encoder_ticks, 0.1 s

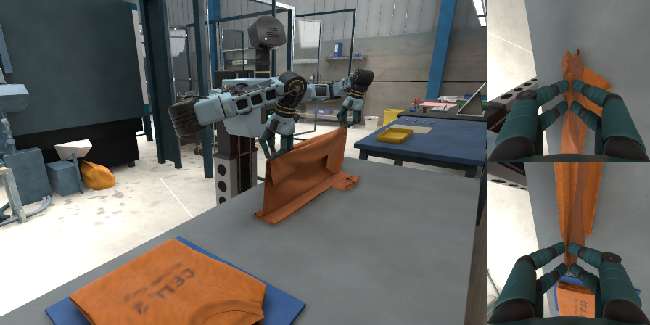R joints 67 77 -52 128 108 -115 53, 309 -296 229, -26 0 -97, 97 0 -26, 0, tips 18 -10 128, 19 6 127, -19 9 128, -19 -9 129. L joints 62 79 -47 127 -73 115 52, 308 305 229, -26 0 -97, 97 0 -26, 1, tips 19 11 128, 19 -6 127, -19 -7 128, -19 9 128. Torso joints 689. Base. Camera 794 -1022 486, -61 73 -31, 77 64 -2
2806,2929,1458,3499,3275,743,2654,0,18,-10,128,19,6,127,-19,9,128,-19,-9,129,2757,2944,1508,3496,1222,3358,2634,1,19,11,128,19,-6,127,-19,-7,128,-19,9,128,689,0,0,2048

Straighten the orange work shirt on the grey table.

2803,2892,1446,3456,3242,737,2640,0,18,14,114,19,-25,103,-19,-26,102,-19,27,102,2783,2910,1466,3454,1192,3359,2619,0,19,-12,115,19,25,104,-19,25,104,-19,-26,103,688,0,0,2048
